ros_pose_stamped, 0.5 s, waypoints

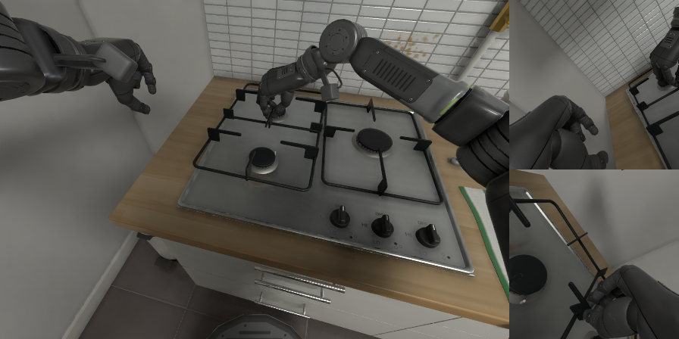R 600 -42 263, 24 7 -97, 9 99 9, 0, tips 17 42 124, 22 55 126, 4 53 126, -11 45 117, -27 49 109. L 468 190 390, 35 -5 -94, -93 13 -35, 14, tips 15 -26 124, 15 -67 125, 7 -43 74, -10 -40 66, -22 -40 59. Base. Head 0 45. Camera 116 1 611, 65 0 -76, 0 -100 0
right_pose: {position: {x: 0.5999, y: -0.0416, z: 0.2630}, orientation: {x: 0.051, y: 0.991, z: 0.041, w: 0.118}}
right_gripper: {position: 0.0000}
right_thumb: {thumb_x: 0.0171, thumb_y: 0.0416, thumb_z: 0.1238}
right_index: {index_x: 0.0218, index_y: 0.0547, index_z: 0.1258}
right_middle: {middle_x: 0.0039, middle_y: 0.0528, middle_z: 0.1262}
right_ring: {ring_x: -0.0112, ring_y: 0.0449, ring_z: 0.1169}
right_little: {little_x: -0.0273, little_y: 0.0494, little_z: 0.1094}
left_pose: {position: {x: 0.4677, y: 0.1901, z: 0.3904}, orientation: {x: -0.646, y: 0.743, z: -0.134, w: 0.117}}
left_gripper: {position: 0.0141}
left_thumb: {thumb_x: 0.0151, thumb_y: -0.0264, thumb_z: 0.1243}
left_index: {index_x: 0.0150, index_y: -0.0675, index_z: 0.1252}
left_middle: {middle_x: 0.0066, middle_y: -0.0435, middle_z: 0.0738}
left_ring: {ring_x: -0.0098, ring_y: -0.0402, ring_z: 0.0660}
left_little: {little_x: -0.0217, little_y: -0.0395, little_z: 0.0594}
base: {forward: 0.0000, left: 0.0000, turn_left: 0.000}
head: {pan: 0.003, tilt: 0.785}

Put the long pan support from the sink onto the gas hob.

right_pose: {position: {x: 0.6025, y: -0.0405, z: 0.2420}, orientation: {x: 0.021, y: 0.994, z: 0.034, w: 0.105}}
right_thumb: {thumb_x: 0.0163, thumb_y: 0.0792, thumb_z: 0.1019}
right_index: {index_x: 0.0181, index_y: 0.0269, index_z: 0.1105}
right_middle: {middle_x: 0.0044, middle_y: 0.0415, middle_z: 0.1194}
right_ring: {ring_x: -0.0112, ring_y: 0.0479, ring_z: 0.1189}
right_little: {little_x: -0.0280, little_y: 0.0501, little_z: 0.1093}
left_pose: {position: {x: 0.4675, y: 0.1901, z: 0.3905}, orientation: {x: -0.646, y: 0.743, z: -0.133, w: 0.117}}
left_gripper: {position: 0.0142}
left_thumb: {thumb_x: 0.0151, thumb_y: -0.0261, thumb_z: 0.1243}
left_index: {index_x: 0.0144, index_y: -0.0676, index_z: 0.1253}
left_middle: {middle_x: 0.0065, middle_y: -0.0430, middle_z: 0.0732}
left_ring: {ring_x: -0.0099, ring_y: -0.0402, ring_z: 0.0656}
left_little: {little_x: -0.0215, little_y: -0.0395, little_z: 0.0595}
base: {forward: 0.0000, left: -0.0001, turn_left: 0.000}
